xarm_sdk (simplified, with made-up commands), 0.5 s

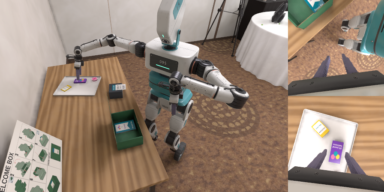R 263 -804 68, 13 -16 -98, -76 -65 0, 77. L 285 175 201, -17 0 -98, -93 -34 16, 50. Base. Camera 1016 448 953, -63 -43 -65, -56 83 0
right.set_servo_cartesian([263.5, -803.9, 67.8, 179.9, -11.9, -49.7])
right.set_gripper_position(514)
left.set_servo_cartesian([285.1, 174.9, 201.2, 170.6, 3.5, -70.3])
left.set_gripper_position(333)
base.move(0.0, 0.0, 0.0)

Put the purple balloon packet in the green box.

right.set_servo_cartesian([263.6, -806.0, 27.7, 180.1, -12.3, -52.7])
left.set_servo_cartesian([285.2, 174.8, 201.2, 170.6, 3.5, -70.3])
base.move(-0.2, 0.0, 0.0)
